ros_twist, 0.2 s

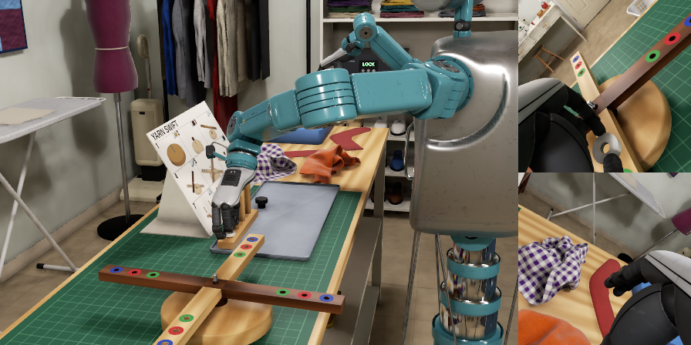R 505 -335 276, 0 0 -100, 98 -20 0, 96, tips 15 -12 123, 21 106 124, 4 106 125. L 406 489 125, 0 -1 -100, 19 -98 1, 14, tips 18 -26 107, 18 -66 108, 6 -45 63. Base. Camera -201 1489 624, 45 -84 -30, -89 -46 -3

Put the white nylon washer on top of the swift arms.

right_twist: {linear: {x: 0.000, y: 0.000, z: 0.000}, angular: {x: 0.00, y: 0.00, z: 0.00}}
right_gripper: {position: 0.096}
right_thumb: {thumb_x: 0.000, thumb_y: 0.000, thumb_z: 0.000}
right_index: {index_x: 0.000, index_y: 0.000, index_z: 0.000}
right_middle: {middle_x: 0.000, middle_y: 0.000, middle_z: 0.000}
left_twist: {linear: {x: -0.067, y: 0.210, z: -0.017}, angular: {x: 0.00, y: 0.00, z: 0.00}}
left_gripper: {position: 0.000}
left_thumb: {thumb_x: 0.000, thumb_y: 0.000, thumb_z: 0.000}
left_index: {index_x: 0.000, index_y: 0.000, index_z: 0.000}
left_middle: {middle_x: 0.000, middle_y: 0.000, middle_z: 0.000}
cmd_vel: {linear: {x: 0.000, y: 0.000}, angular: {z: 0.00}}
